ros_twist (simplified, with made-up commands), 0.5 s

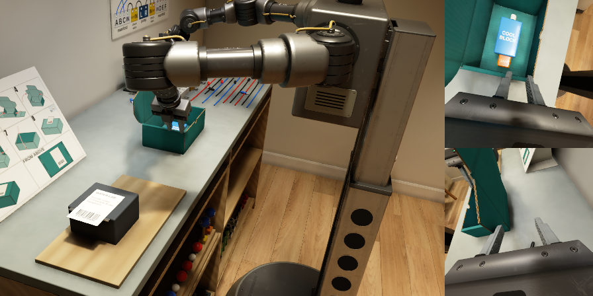R 666 -197 143, -2 81 -59, 100 3 0, 66. L 489 73 94, 1 -46 -89, -100 -3 0, 30. Base. Camera 49 1160 663, 22 -85 -47, -95 -29 8

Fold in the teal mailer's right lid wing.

right_twist: {linear: {x: -0.097, y: 0.037, z: 0.001}, angular: {x: 0.06, y: 0.00, z: 0.02}}
right_gripper: {position: 0.066}
left_twist: {linear: {x: 0.000, y: 0.000, z: 0.000}, angular: {x: 0.00, y: 0.00, z: 0.00}}
left_gripper: {position: 0.030}
cmd_vel: {linear: {x: 0.000, y: 0.000}, angular: {z: 0.000}}
